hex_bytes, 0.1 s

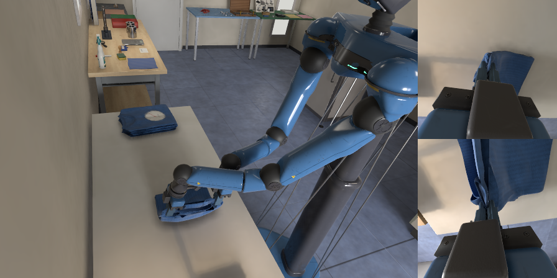R 125 905 762, -13 99 -3, -33 -2 94, 9. L -72 906 691, -22 98 0, -32 -7 94, 8. Base. Camera 1061, 6 60 80, 99 -10 0

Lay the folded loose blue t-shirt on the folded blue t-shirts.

8188437777FB80E7FFF2681F84A7807F680C800F23800800800
